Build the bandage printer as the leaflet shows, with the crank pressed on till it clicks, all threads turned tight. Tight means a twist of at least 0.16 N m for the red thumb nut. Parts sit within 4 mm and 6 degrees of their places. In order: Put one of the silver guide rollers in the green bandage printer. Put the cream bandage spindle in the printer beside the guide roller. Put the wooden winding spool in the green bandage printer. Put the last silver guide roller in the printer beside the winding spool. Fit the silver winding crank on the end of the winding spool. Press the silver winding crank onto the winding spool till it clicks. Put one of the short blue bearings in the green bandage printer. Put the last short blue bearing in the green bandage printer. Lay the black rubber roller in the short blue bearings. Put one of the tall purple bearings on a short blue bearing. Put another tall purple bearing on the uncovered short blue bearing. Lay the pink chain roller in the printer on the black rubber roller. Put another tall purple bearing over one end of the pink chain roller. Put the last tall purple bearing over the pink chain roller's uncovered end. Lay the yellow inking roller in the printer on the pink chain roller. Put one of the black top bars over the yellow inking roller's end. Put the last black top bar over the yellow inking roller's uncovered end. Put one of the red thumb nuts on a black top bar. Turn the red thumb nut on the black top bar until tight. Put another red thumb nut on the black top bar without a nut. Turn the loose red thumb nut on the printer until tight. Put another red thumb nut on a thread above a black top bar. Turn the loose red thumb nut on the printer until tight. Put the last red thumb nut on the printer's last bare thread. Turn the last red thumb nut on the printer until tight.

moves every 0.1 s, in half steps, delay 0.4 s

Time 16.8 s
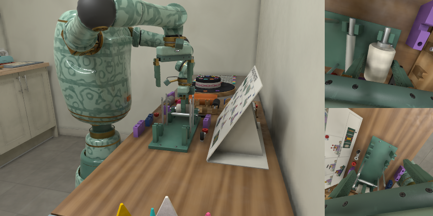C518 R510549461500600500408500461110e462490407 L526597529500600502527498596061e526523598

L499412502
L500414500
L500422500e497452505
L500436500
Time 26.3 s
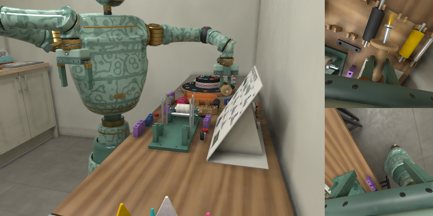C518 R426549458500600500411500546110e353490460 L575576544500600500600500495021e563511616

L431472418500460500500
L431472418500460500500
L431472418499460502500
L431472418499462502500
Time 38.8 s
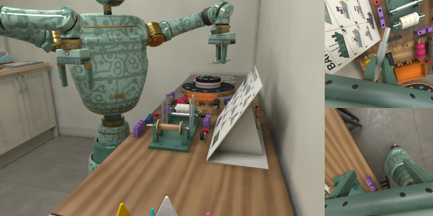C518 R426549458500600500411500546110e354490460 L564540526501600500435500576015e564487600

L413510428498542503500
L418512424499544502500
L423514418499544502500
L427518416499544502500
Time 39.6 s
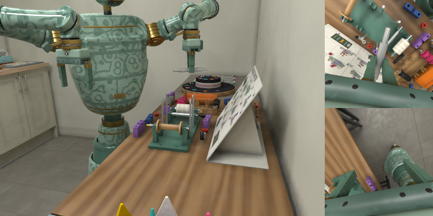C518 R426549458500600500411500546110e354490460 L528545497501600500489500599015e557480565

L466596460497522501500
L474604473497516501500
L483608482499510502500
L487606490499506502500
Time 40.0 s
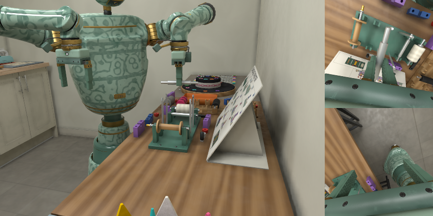C518 R426549458500600500411500546110e353490460 L516556482501600501516499599015e550486546

L493590496
L496566500
L497536501
hold
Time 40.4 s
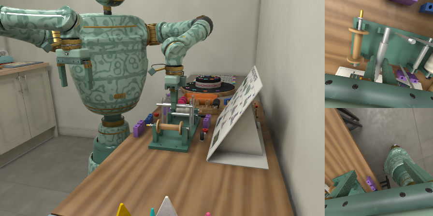C518 R426549458500600500411500546110e353490460 L512578476501600501526499596015e546500537

hold
hold
L501510503
L501520503
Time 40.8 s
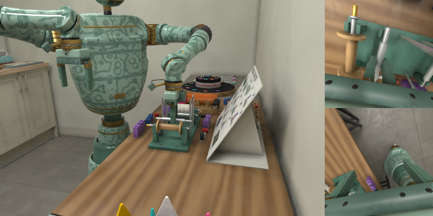C518 R426549458500600500411500546110e353490460 L512589476500600500527500596015e544509535

L502526501
L500524500
L499522502
L499520502
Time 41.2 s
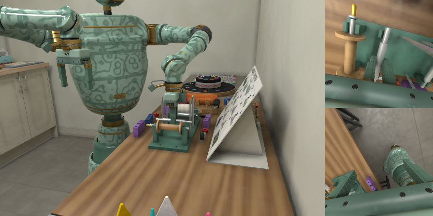C518 R426549458500600500411500546110e353490460 L512591476500600500527500596015e544510535

hold
L500502500
hold
hold
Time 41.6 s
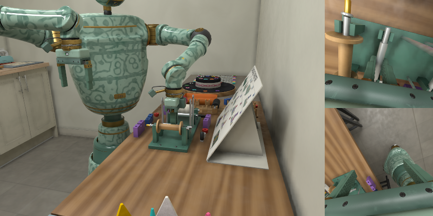C518 R426549458500600500411500546110e353490460 L512596476500600500527500596015e544513534

L500500500500500500510
hold
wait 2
L499486502
L499464502
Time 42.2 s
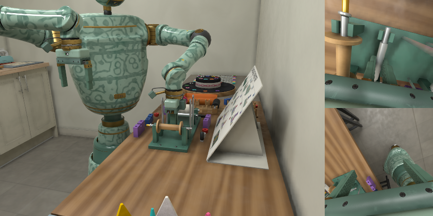C518 R426549458500600500411500546110e353490460 L512597476500600500527500596016e544514534

L500438500500502500500
L499416502
L502398501501508498500
L502388501501516498500
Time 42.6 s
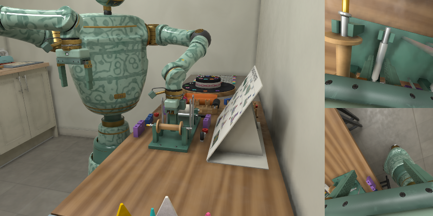C518 R426549458500600500411500546110e353490460 L512597476500600500527500596025e544514534

L499386502502528501500
L499388502502542501500
L500402500500554500500
L500424500500564500500
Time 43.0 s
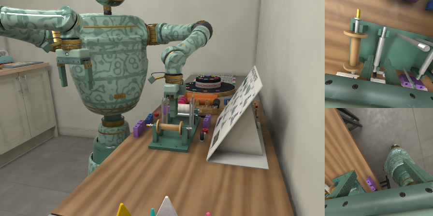C518 R426549458500600500411500546110e353490460 L512583476500600500528500596025e545503536

L500448500500570500500
L500468500500570500500
L499484502500564500500
L499492502500554500500
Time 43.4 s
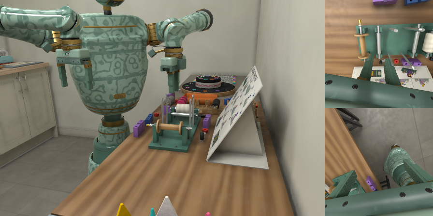C518 R426549458500600500411500546110e353490460 L512556476500600500556500583025e546492539

L500496500500538500500
hold
L499500502500504500500
hold
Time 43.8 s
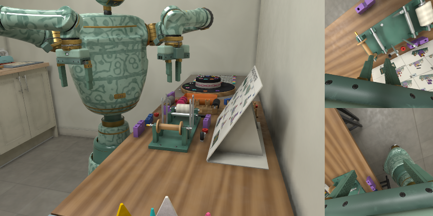C518 R426549458500600500411500546110e353490460 L512549476500600500589500546025e546492539

hold
hold
L502500501
L505498508
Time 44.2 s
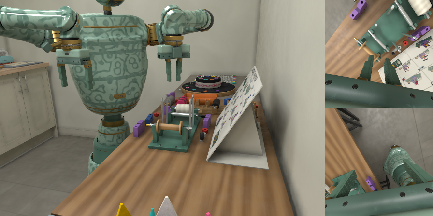C518 R426549458500600500411500546110e353490460 L512548476500600500596500529025e547494539

L516494524502498501500
L529488544501496503500e533506539
L544482567501496503500e547508561
L553480586502494504500e553508579
L555478602503494502500e554508596
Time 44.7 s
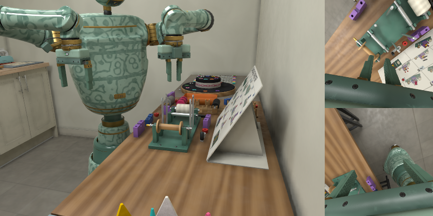C518 R426549458500600500411500546110e353490460 L512548477500600500596500530025e547494539

L553478612502494501500e549510607
L548482616501494498500e542514612
L541488609499494497500e531512610
L530492596500494496500e518508593
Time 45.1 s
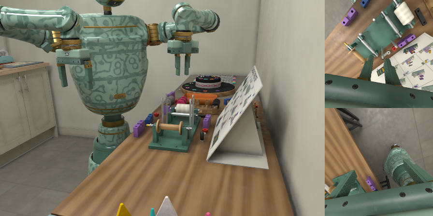C518 R426549458500600500411500546110e353490460 L522545492497600501594502533025e556495552

L521492576502494497500e510510572
L513496552502496497500
L505500526
hold
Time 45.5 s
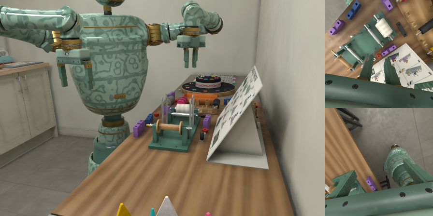C518 R426549458500600500411500546110e353490460 L531542515498600499593502537025e565498576

hold
hold
hold
R500498500500504500500
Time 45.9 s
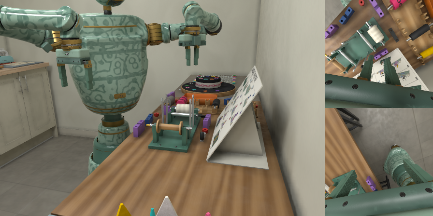C518 R426549458500600500411500546110e353490460 L534541524500600500592500539025e567499587

R500498500500506500500
hold
hold
hold
hold
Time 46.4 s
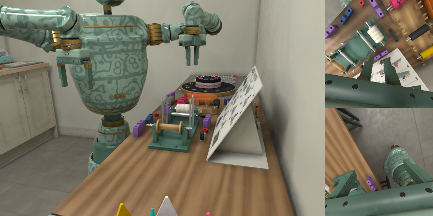C518 R426549458500600500412500547110e354490460 L534541524500600500592500539025e567499587

R499498502500504500500
R496496502500514500500e496508500
R492490502500530500500e489522498
R484482500500548500500e485534498
R477478500500566500500e480542502 Le500502500
R471476498500574500500e476542504
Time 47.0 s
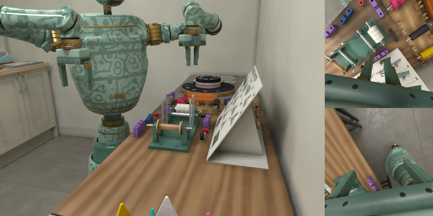C518 R426549458500600500413500549110e354490460 L534541524500600500592500539025e567499587

R469476497500574500500e475540506
R471482498500564500500e480532506
R478488498500544500500e487518506
R488494500500522500500e493510503
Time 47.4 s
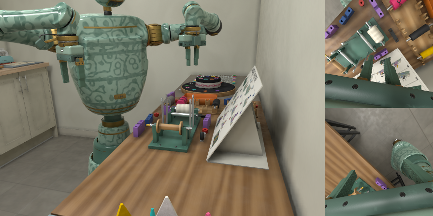C518 R423545458500600500434500575110e351497460 L534541524500600500592500539025e567499587

hold
hold
hold
hold
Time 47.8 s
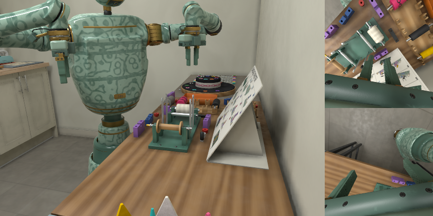C518 R417541458500600500475500597110e346503462 L534541524500600500592500539025e567499587

B497497500
B491491500
B483482499
B476475499
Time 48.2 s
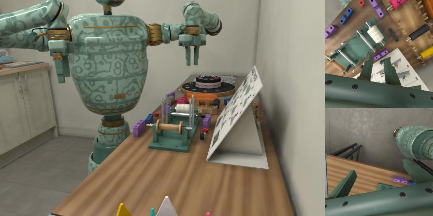C518 R416541458500600500478500597110e346504462 L534541524500600500592500539025e567499587

B471471499
B470470499
B473472498
B479478499
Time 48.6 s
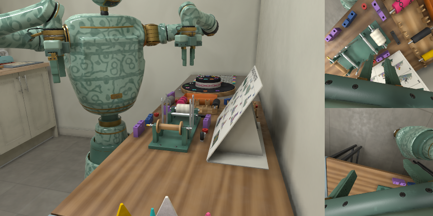C518 R410541459500600500478500597110e341503463 L527541526500600500592500539025e562499588

B487486499
hold
hold
hold
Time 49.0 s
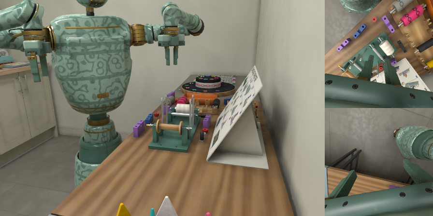C518 R392541464500600500478500598110e324503468 L509541530500600500592500539025e545499592

hold
hold
L499498486493512503513
L505498468487528506500
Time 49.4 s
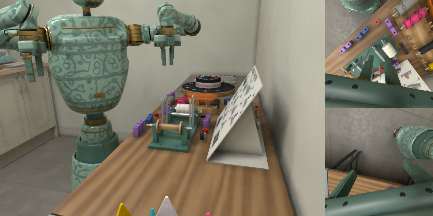C518 R389541465500600500478500598110e319504469 L507541531500600500592500539025e540499593

L513498447478542510500
L522496434470552510500
L540494426466556505500
L558494421465554504500
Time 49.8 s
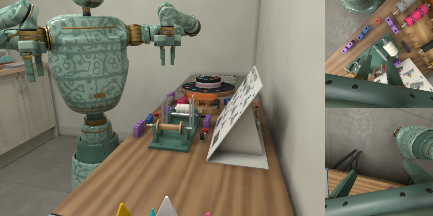C518 R389541465500600500478500598110e319503469 L507541529499600498593501536033e540500593

L573494423468548502500
L582498428471540498500
L586508433473534498500
L584526439476528497500
